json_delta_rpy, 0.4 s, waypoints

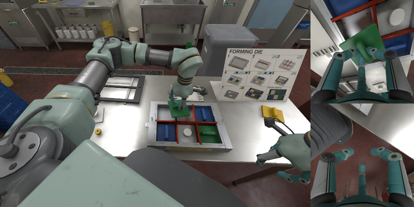R 373 -218 170, 0 0 -100, 47 -88 0, 48, tips 0 -32 146, 28 16 147, -28 16 147. L 492 143 113, -1 1 -100, -77 -64 0, 9, tips 0 20 146, 7 -6 143, -7 -6 142. Base. Head 31 50. Camera 93 39 592, 55 33 -77, 51 -86 0

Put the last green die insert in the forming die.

{"right": {"rotation": {"roll": 0.9, "pitch": 0.1, "yaw": 0.0}, "grip": 0.33, "thumb": {"thumb_x": 0.0, "thumb_y": -0.3, "thumb_z": -0.1}, "index": {"index_x": -0.5, "index_y": 0.0, "index_z": -0.2}, "middle": {"middle_x": 0.0, "middle_y": -0.1, "middle_z": 0.1}}, "left": {"position": {"x": 24.3, "y": -36.8, "z": -26.0}, "rotation": {"roll": -0.3, "pitch": 0.0, "yaw": -11.1}, "grip": 0.04, "thumb": {"thumb_x": 0.0, "thumb_y": -27.0, "thumb_z": -16.0}, "index": {"index_x": -2.0, "index_y": 18.0, "index_z": -7.0}, "middle": {"middle_x": 1.0, "middle_y": 18.0, "middle_z": -6.0}}, "base": {"forward": 0.0, "left": 0.1, "turn_left": 0.0}, "head": {"pan": -0.1, "tilt": 0.0}}
